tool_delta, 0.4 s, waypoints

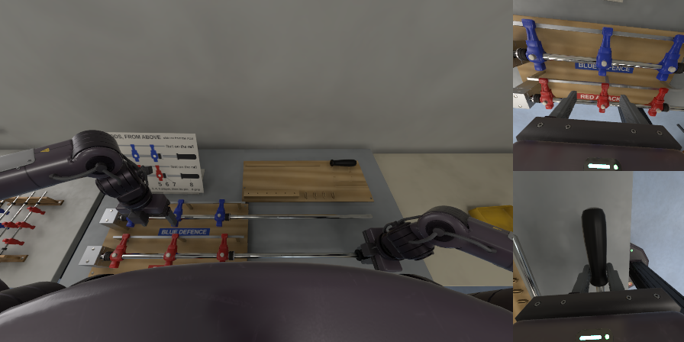R 352 633 93, 0 100 0, 1 0 -100, 29. L -303 541 173, 1 99 -15, 100 -1 0, 80. Base. Head 0 56. Camera 711, 0 83 56, 100 0 0

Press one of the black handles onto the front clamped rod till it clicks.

R480501501500500500486 L499501499 B500500500 E500500
